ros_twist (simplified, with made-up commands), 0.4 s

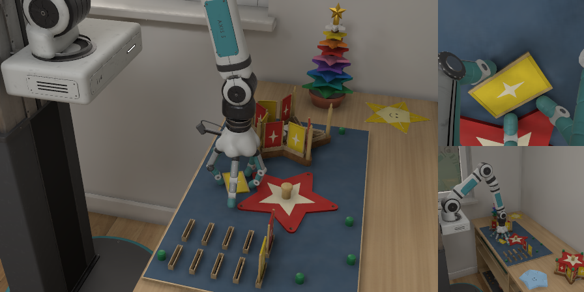R 470 17 784, 0 0 -100, 91 42 0, 63, tips 0 -39 146, 111 -36 131, 23 32 146, -23 32 146, -111 -36 131. Base. Camera 691 -1012 1561, -21 81 -54, 97 25 0

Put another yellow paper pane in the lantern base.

twist: {linear: {x: -0.017, y: -0.007, z: -0.001}, angular: {x: 0.02, y: 0.00, z: -0.08}}
gripper: {position: 0.063}
thumb: {thumb_x: 0.000, thumb_y: 0.000, thumb_z: 0.000}
index: {index_x: 0.000, index_y: 0.000, index_z: 0.000}
middle: {middle_x: 0.000, middle_y: 0.000, middle_z: 0.000}
ring: {ring_x: 0.000, ring_y: 0.000, ring_z: 0.000}
little: {little_x: 0.000, little_y: 0.000, little_z: 0.000}
cmd_vel: {linear: {x: 0.000, y: 0.000}, angular: {z: 0.000}}
